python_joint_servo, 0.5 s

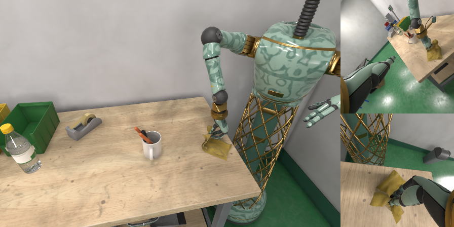R joints 115 20 23 109 -70 -24 -30, 335 -170 893, 1 -51 -86, -1 86 -51, 0, tips 12 33 106, 18 43 106, 3 43 106. L joints 105 74 102 133 98 72 -158, 333 162 1118, -1 0 -100, -77 64 1, 25, tips 47 -87 63, 22 -121 81, 3 -128 85. Torso joints 766. Camera 963 15 1495, -66 -43 -62, -55 84 1
right.servo_j([2.008, 0.349, 0.393, 1.903, -1.216, -0.414, -0.532])
right.gripper.move(0.000)
right.move_thumb(0.012, 0.033, 0.106)
right.move_index(0.018, 0.043, 0.106)
right.move_middle(0.003, 0.043, 0.106)
left.servo_j([1.830, 1.299, 1.781, 2.324, 1.704, 1.254, -2.749])
left.gripper.move(0.025)
left.move_thumb(0.047, -0.087, 0.063)
left.move_index(0.022, -0.121, 0.081)
left.move_middle(0.003, -0.128, 0.085)
torso.move(0.766)

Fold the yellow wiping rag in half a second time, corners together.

right.servo_j([1.981, 0.058, 0.410, 1.825, -1.186, -0.479, -0.314])
right.move_thumb(0.014, 0.049, 0.101)
right.move_index(0.017, 0.034, 0.103)
right.move_middle(0.004, 0.038, 0.104)
left.servo_j([1.831, 1.295, 1.781, 2.326, 1.702, 1.254, -2.743])
